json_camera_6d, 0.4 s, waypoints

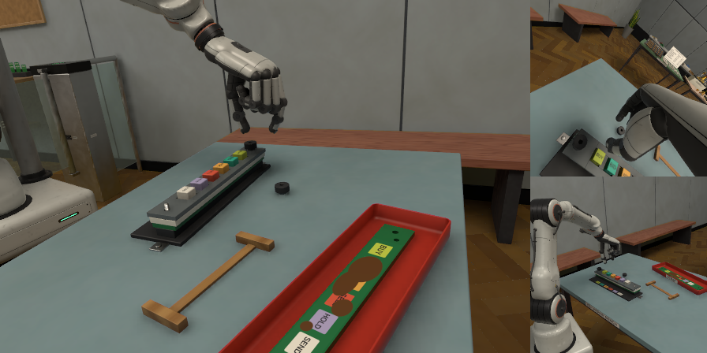R -14 -115 840, 9 93 37, 94 4 -33, 26, tips 22 33 177, 22 99 178, 9 61 104, -14 58 91, -31 56 82. Base. Camera 1182, -9 -92 -37
{"arm": {"position": [-0.014, -0.115, 0.840], "rotation": [0.320, -0.376, 0.869, 0.943, 0.041, -0.329], "gripper": 0.026, "thumb": [0.022, 0.033, 0.177], "index": [0.022, 0.099, 0.178], "middle": [0.009, 0.061, 0.104], "ring": [-0.014, 0.058, 0.091], "little": [-0.031, 0.056, 0.082]}, "base": [0.000, 0.000, 0.000]}

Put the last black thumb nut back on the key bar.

{"arm": {"position": [0.023, -0.057, 0.779], "rotation": [0.321, -0.376, 0.869, 0.943, 0.038, -0.332], "gripper": 0.026, "thumb": [0.022, 0.034, 0.177], "index": [0.022, 0.099, 0.178], "middle": [0.009, 0.061, 0.105], "ring": [-0.014, 0.057, 0.094], "little": [-0.030, 0.055, 0.084]}, "base": [0.000, 0.000, 0.000]}
